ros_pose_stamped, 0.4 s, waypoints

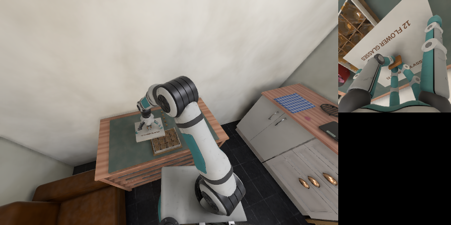R 507 327 136, 0 0 -100, 98 21 0, 4, tips 0 -11 146, 100 -33 140, 6 7 147, -6 8 147, -91 -30 144. Base. Camera 19 187 899, 64 -2 -77, -3 -100 0
pose: {position: {x: 0.5070, y: 0.3270, z: 0.1360}, orientation: {x: 0.627, y: 0.779, z: 0.002, w: 0.000}}
gripper: {position: 0.0037}
thumb: {thumb_x: 0.0000, thumb_y: -0.0105, thumb_z: 0.1458}
index: {index_x: 0.1002, index_y: -0.0327, index_z: 0.1398}
middle: {middle_x: 0.0060, middle_y: 0.0075, middle_z: 0.1473}
ring: {ring_x: -0.0056, ring_y: 0.0076, ring_z: 0.1469}
little: {little_x: -0.0909, little_y: -0.0295, little_z: 0.1444}
base: {forward: 0.0000, left: 0.0000, turn_left: 0.000}

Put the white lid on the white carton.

pose: {position: {x: 0.4579, y: 0.2393, z: 0.1346}, orientation: {x: 0.612, y: 0.790, z: 0.000, w: 0.002}}
gripper: {position: 0.0045}
thumb: {thumb_x: 0.0000, thumb_y: 0.0096, thumb_z: 0.1321}
index: {index_x: 0.1003, index_y: -0.0327, index_z: 0.1398}
middle: {middle_x: -0.0060, middle_y: -0.0085, middle_z: 0.1343}
ring: {ring_x: 0.0065, ring_y: -0.0090, ring_z: 0.1330}
little: {little_x: -0.0891, little_y: -0.0291, little_z: 0.1452}
base: {forward: 0.0000, left: -0.0002, turn_left: 0.000}
